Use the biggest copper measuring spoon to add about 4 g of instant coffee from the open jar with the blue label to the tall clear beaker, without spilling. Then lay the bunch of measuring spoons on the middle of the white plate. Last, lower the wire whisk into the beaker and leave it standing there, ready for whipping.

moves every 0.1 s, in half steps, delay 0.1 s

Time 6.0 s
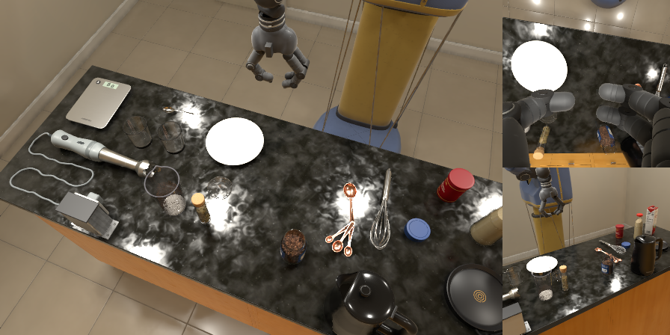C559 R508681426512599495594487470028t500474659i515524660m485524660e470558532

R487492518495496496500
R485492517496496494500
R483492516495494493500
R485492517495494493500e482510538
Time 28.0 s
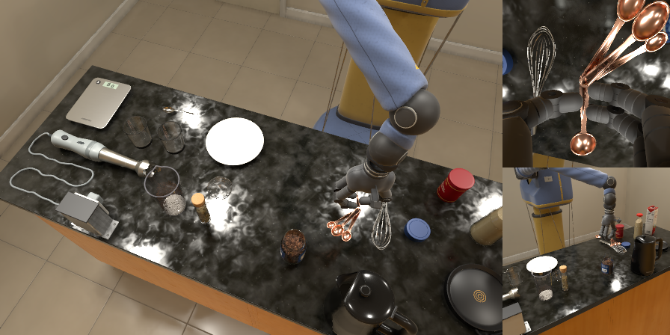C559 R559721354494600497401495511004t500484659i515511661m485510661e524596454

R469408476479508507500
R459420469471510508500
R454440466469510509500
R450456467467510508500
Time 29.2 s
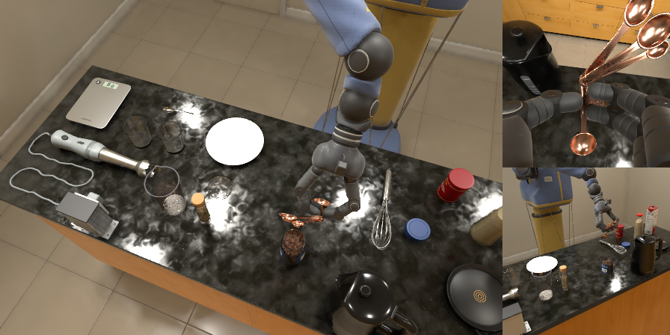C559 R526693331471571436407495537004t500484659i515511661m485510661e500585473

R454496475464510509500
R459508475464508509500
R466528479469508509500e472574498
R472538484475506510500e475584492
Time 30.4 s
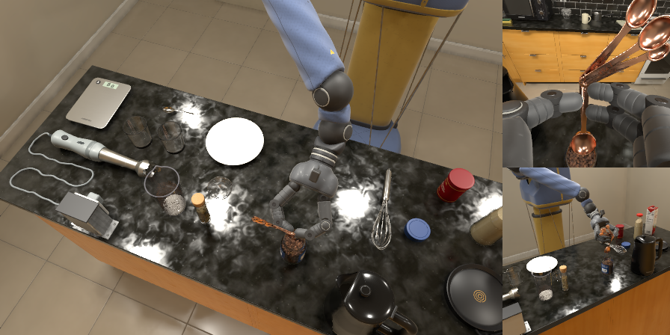C559 R512700324458543420411500546004t500484659i515511660m485510661e493601473

R505514504496498500500
R505528507493498501500e488538501
R507538508489498504500e482556505
R508546511489498504500e489554499
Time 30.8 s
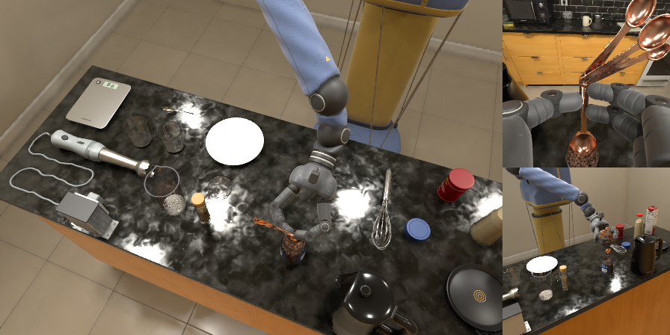C559 R513706324459538417411501545004t500484659i515511660m485510661e490608474

R507544508488498503500e494548499
R507542508487498505500e494552499
R505536507488498505500e501542494
R505530504491498505500e507532490
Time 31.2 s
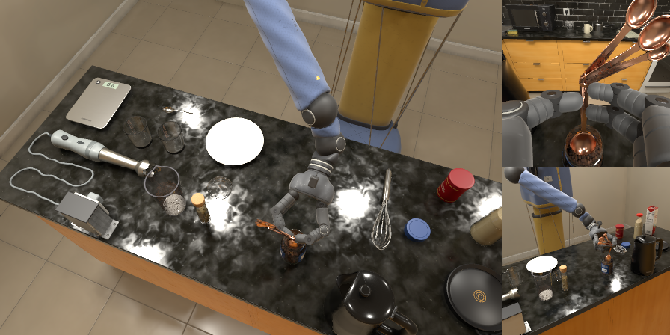C559 R513716326459530414410502544004t500484659i515511660m485510661e489617473

R504526502e506528492
R504522502501500498500e498532499
R503514499506500496500e488538505
R502510501516500494500
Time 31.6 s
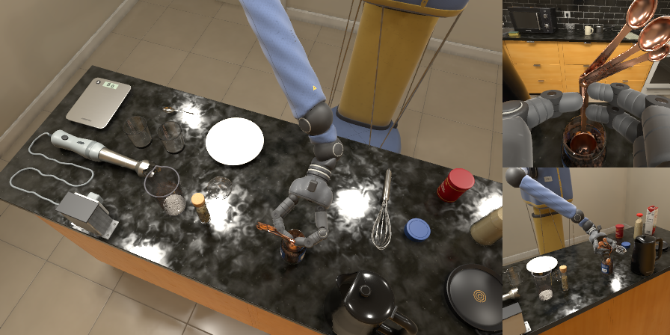C559 R514722326459530414410503544004t500484659i515511660m485510661e488624474

R500502500521500493500
R502498496525498490500
R501498494525500490500
R498494490525500490500
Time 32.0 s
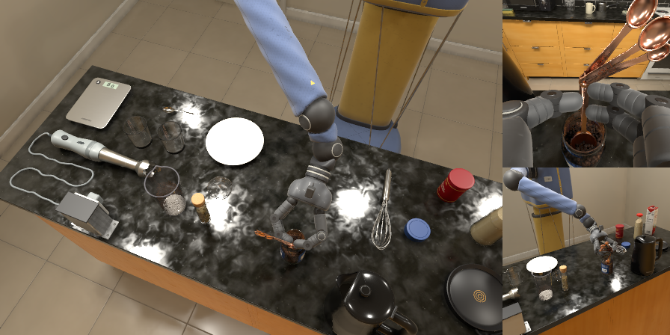C559 R513723325462547421410501544004t500484659i515511660m485510661e486626475

R499494488525500490500
R495488487525500490500
R496484485524500492500
R497476488513500495500
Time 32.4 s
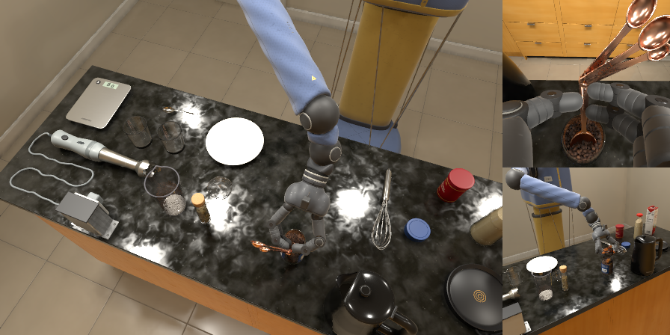C559 R512722322467564431410500543004t500484659i515511660m485510661e490624472

R500470491
R502468496496502503500
R503466499491502505500
R502466501488500505500
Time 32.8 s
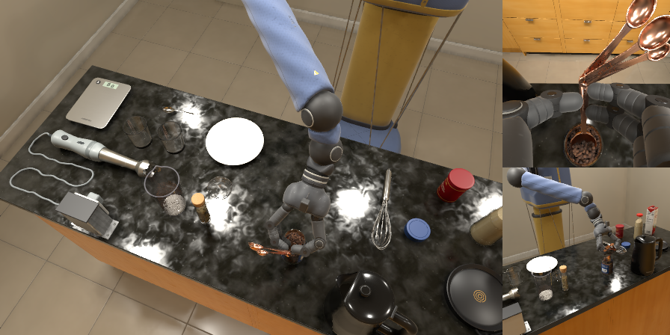C559 R511716320466563430410500544004t500484659i515511660m485510661e490621472

R502466501491500505500
R501466498497500501500
R501470494505500498500
R498476486517500493500
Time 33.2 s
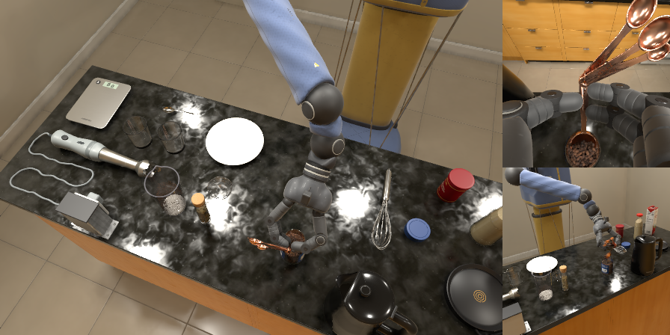C559 R511710319465561429410500544004t500484659i515511660m485510661e489618473

R494484479528500489500
R493494479532500489500
R495500478533500487500
R495504482533500487500
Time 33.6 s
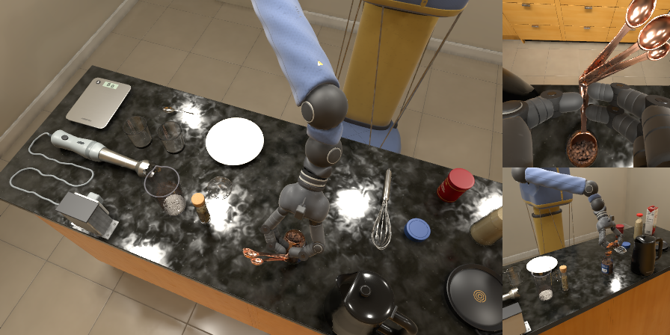C559 R509709314472578444410499543004t500484659i515511660m485510661e500616465

R497504488530502488500
R500502491522502491500
R502500496515500496500
R502498501507500499500
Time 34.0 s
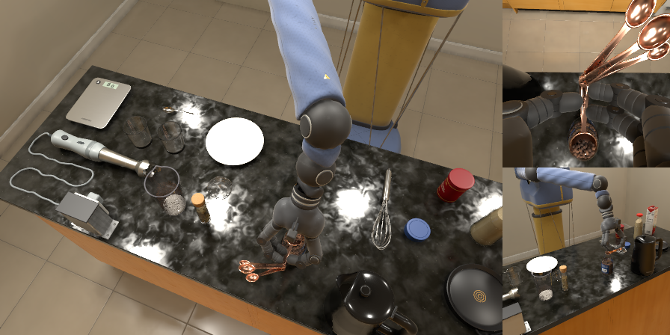C559 R508711312478589459410498543004t500484659i515511660m485510661e514617455

hold
hold
R501496503
hold
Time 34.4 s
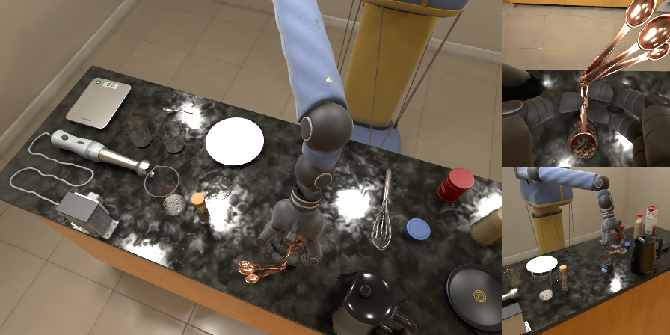C559 R508711312478589460410498543004t500484659i515511660m485510661e515617455

hold
R505496503
R500496504t500503499m500497498
R495496506502502501500
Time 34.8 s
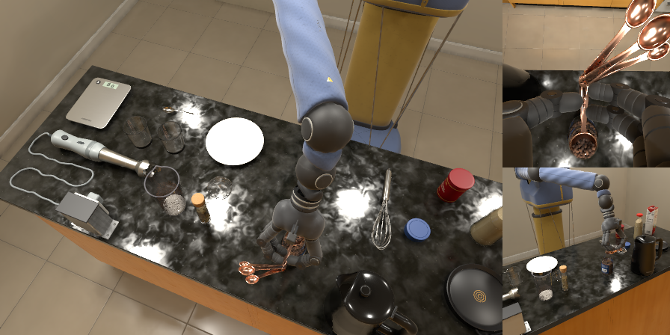C559 R508711312478589460410498544004t500484659i515511660m485510661e515617455

R487494509503504499500
R479492512504506497500
R463490517504508497500
R451488523506510496500
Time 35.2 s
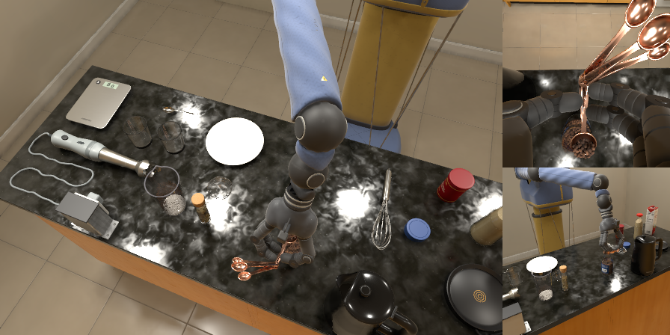C559 R502710315478590463412498547004t500484659i515511660m485510661e515617455

R442486527509512495500
R437484529509514495500
R433486532508516497500
R431486536508516497500
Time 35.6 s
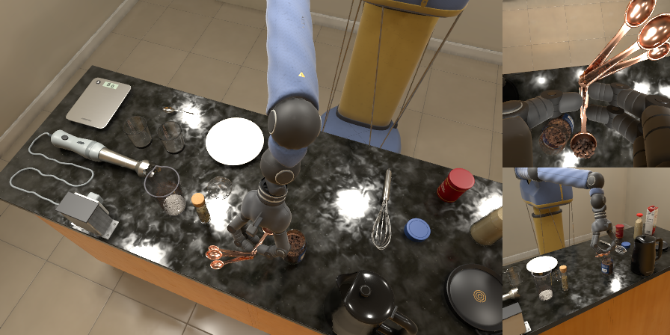C559 R487708321478593471417498556004t500484659i515511660m485510661e516616455

R431486536508516497500
R433486536507516499500e544514475
R437486538504516500500e531512482
R433484541502516501500e516516490
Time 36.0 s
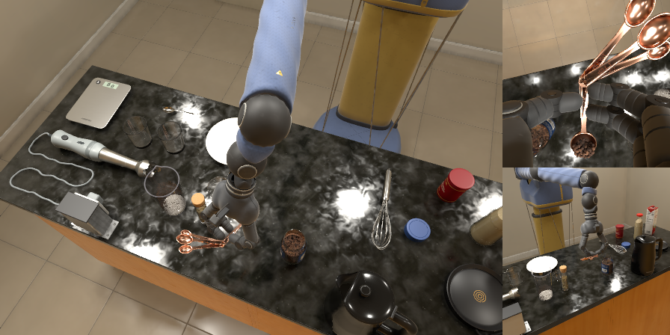C559 R471706327477595478425497566004t500484659i515511660m485510661e518616453

R434488544501516503500e494516499
R436490544497516505500e473510514
R436488544497516505500
R436488544497516505500
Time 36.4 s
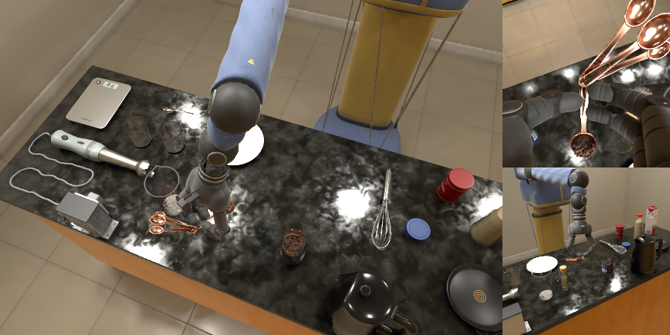C559 R455703336472594480433496575004t500484659i515511660m485510661e508614459

R438488541496514505500
R437488543496514505500
R436488544496516505500
R438488541496516505500
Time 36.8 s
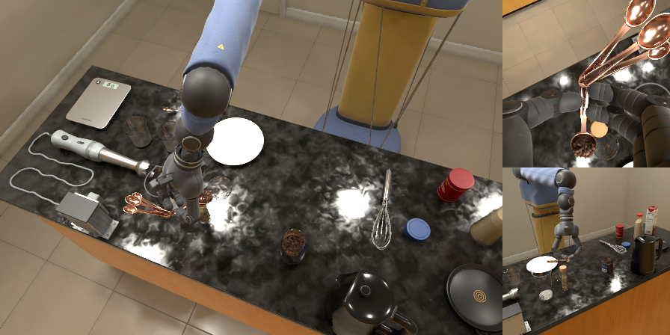C559 R439701344467592480443497582004t500484659i515511660m485510661e497612467

R436490540497516505500
R438490541496516507500
R438492541496516507500
R434492544497516505500
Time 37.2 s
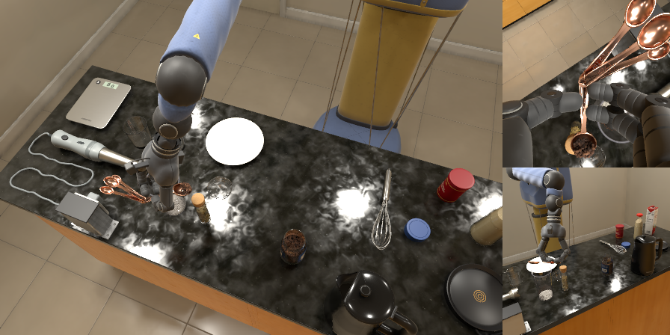C559 R424700353461590482453497588004t500484659i515511660m485510661e490612473

R440494542497516505500
R445492540497514505500
R455492534497512505500
R465494527497510505500
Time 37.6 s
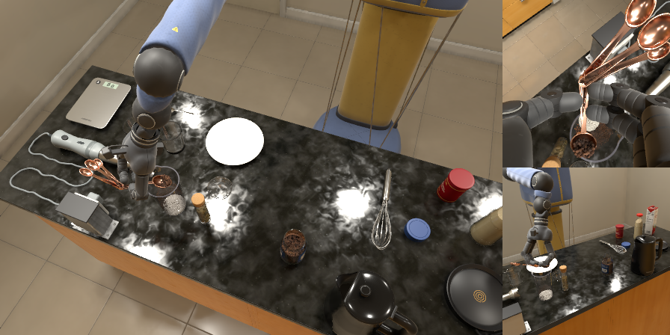C559 R410699361456588485463498593004t500484659i515511660m485510661e486612477

R477496520498508504500
R487494514
R496494507501502503500
R502494505
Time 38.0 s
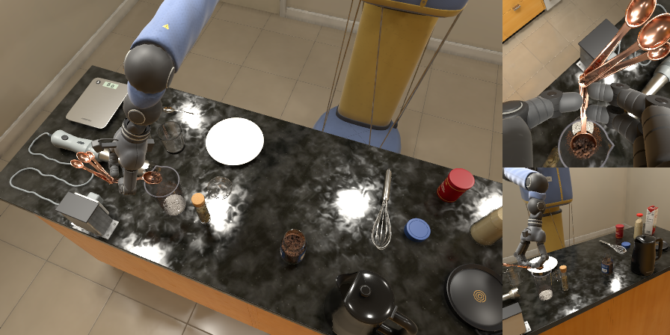C559 R406699363454588486467498594004t500484659i515511660m485510661e485613478

hold
hold
hold
R505496504496500503500
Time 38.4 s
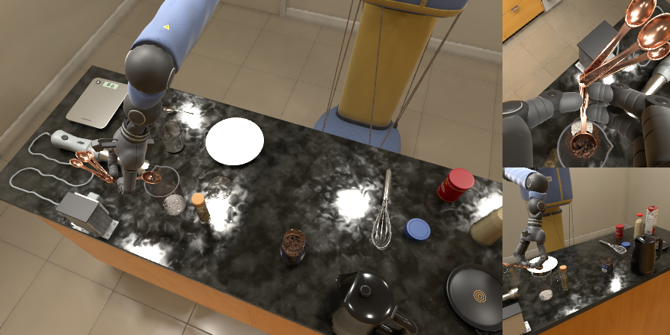C559 R405699363453587486467497594004t500484659i515511660m485510661e485613478

R506494505491498505500
R506492510483496507500
R507492512479494512500
R509490513473494514500
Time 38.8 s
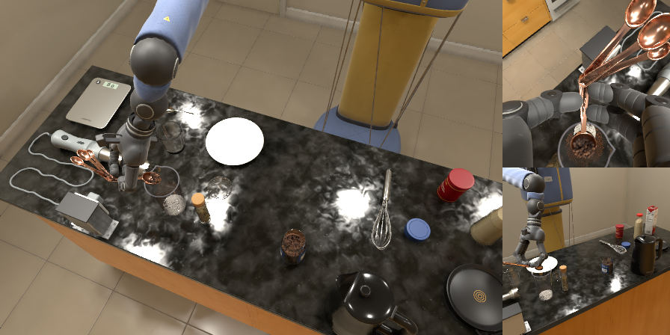C559 R406698364448582476465505593004t500484659i515511660m485510661e473610492

R513490511471492515500
R513492511468492516500
R514494511467492517500
R514494513467492517500
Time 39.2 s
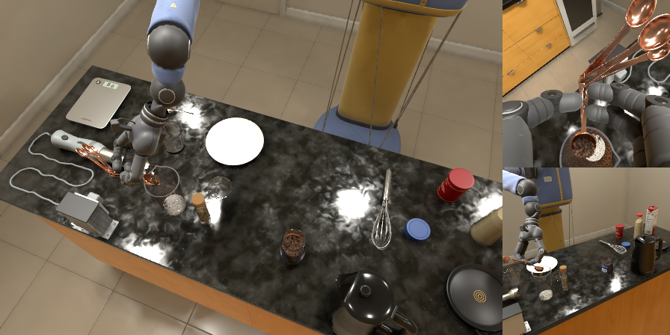C559 R408697366441567456458522588004t500484659i515511660m485510661e459612512

R513496515468492516500
R514496518469492518500
R515496519469492518500
R515496520469492518500
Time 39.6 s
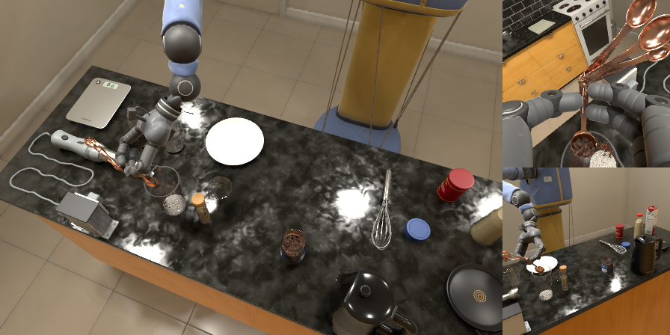C559 R410696369436547439450535579004t500484659i515510660m485510661e452616528

R515496520468492520500
R516498521468492520500e488516534
R517500524468492520500e493510519
R515500523469492518500
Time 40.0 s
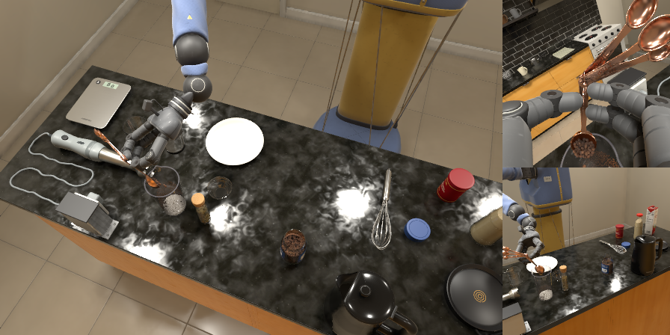C559 R413695373435522428441544567004t500484659i515510660m485510661e448618536

R514502522469494518500
R512502521471494519500e508528470
R513504520471494519500e510550465
R513504520470494521500e514568458
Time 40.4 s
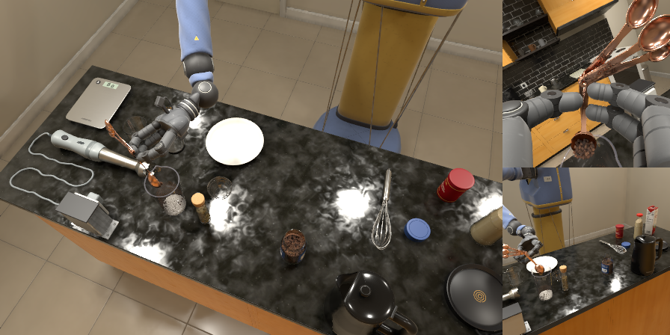C559 R416696377437499423433550555004t500484659i515510660m485510661e449624533

R514506522470494521500e514580453
R512506521468494520500e519594456
R514506518471494519500e520600463
R510504516476496517500e519588474
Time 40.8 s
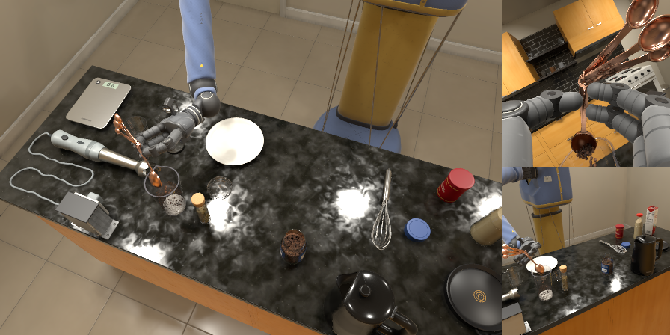C559 R418697381442475423424551541004t500484660i515510660m485510661e452640527

R509502513483498512500e516568477
R507498508489500508500e512546484
hold
hold
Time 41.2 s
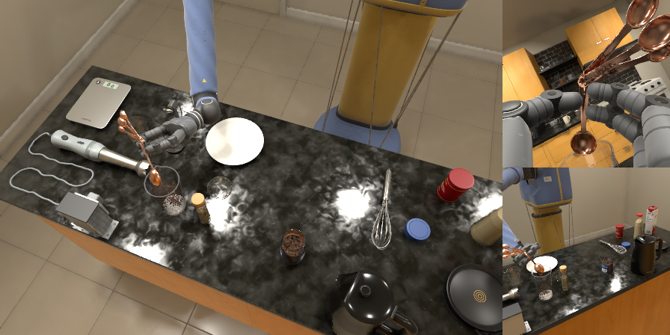C559 R419698383444466424421549536004t500484660i515510660m485510661e454648525

hold
hold
hold
hold
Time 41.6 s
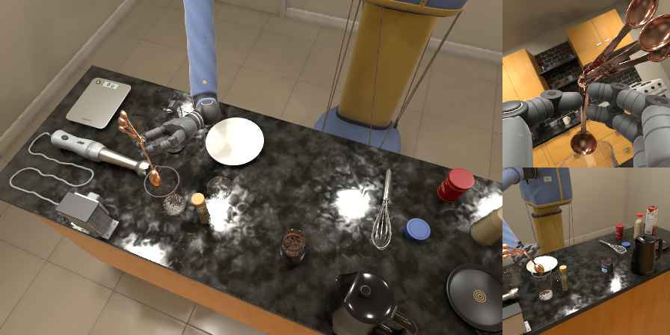C559 R419698383444465425421549536004t500484660i515510660m485510661e454648524

R512490495502500501500i500497499
R523484489504500500500e497502510
R541474480512498499500e490496520
R556466472516498499500
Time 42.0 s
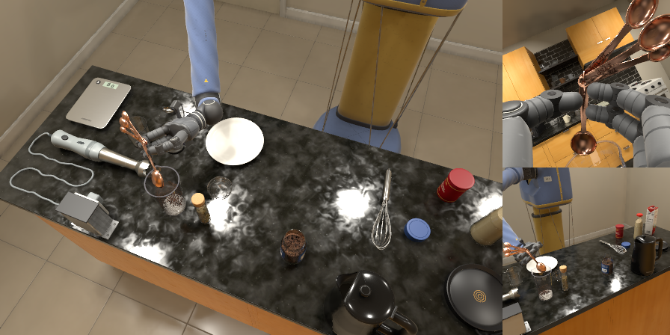C559 R423696380444469423421548538004t500484660i515510660m485510661e453647527

R573462460521498499500
R586472451524496501500
R591478446526494502500e503456486
R591484446528492502500e503454484
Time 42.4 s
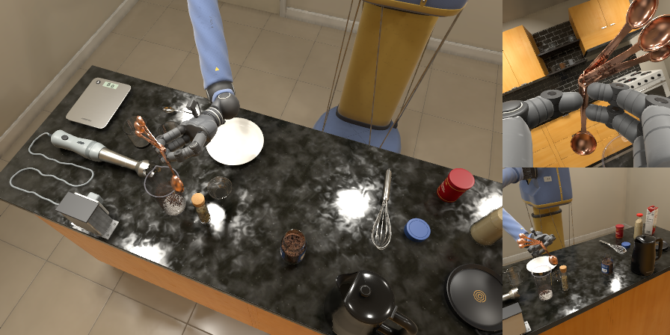C559 R441690369446482418420541544004t500484660i515510660m485510661e452638525

R591486446528492502500e503464484
R590490448526494502500e510462474
R591488446527494500500e510458469
R592486444527492500500
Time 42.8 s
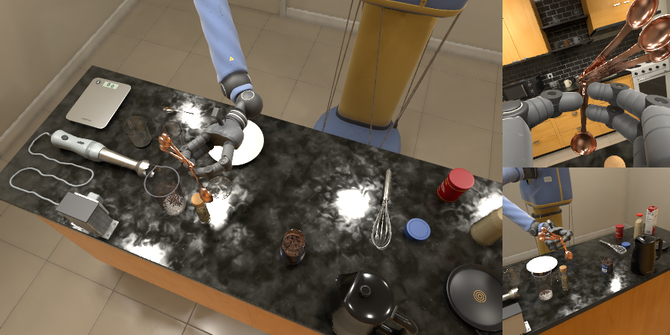C559 R460689357450498414417531547004t500484660i515510660m485510661e455629518

R591488446528492502500
R590494448528494502500
R590494448527494500500
R591496446529494501500
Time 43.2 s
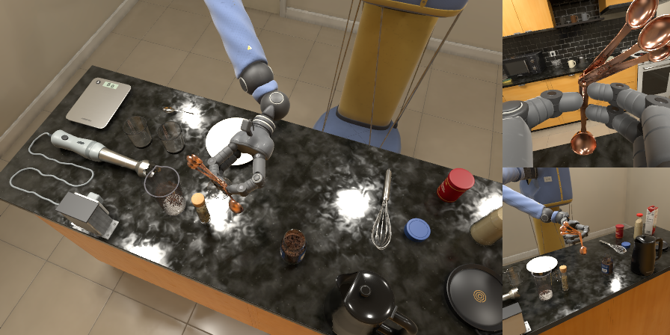C559 R480689344454515413415520549004t500484660i515510660m485510661e459627510

R591496446529494501500
R591498446529494501500
R587512449526494502500
R582526451523492502500
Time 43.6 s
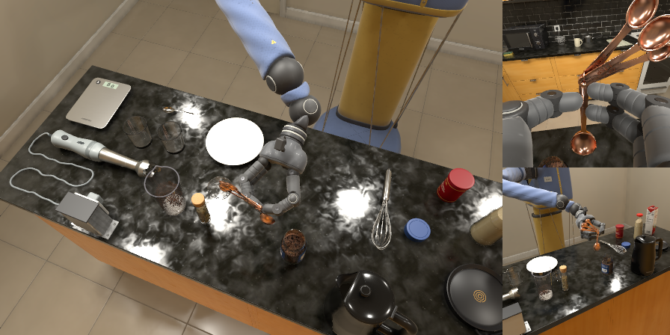C559 R499690332457531415413510548004t500484660i515510660m485510661e468631496

R570538461521492503500
R555536469517494502500
R538528481513496502500
R525516490
